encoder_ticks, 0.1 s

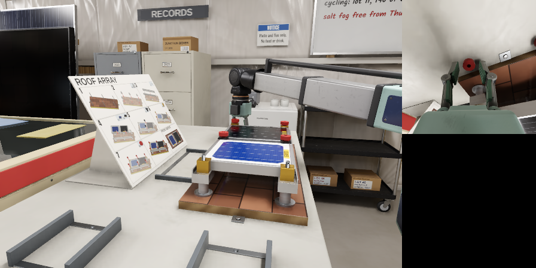R joints -57 96 179 179 0 -96 -109, 488 685 907, 0 0 -100, -24 -97 0, 44. Torso joints 557. Base. Camera -542 378 1157, 89 41 -22, 42 -91 0
1395,3142,179,179,2050,954,809,44,557,0,0,2048

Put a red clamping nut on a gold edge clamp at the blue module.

1395,3134,178,178,2050,963,809,44,557,0,0,2048
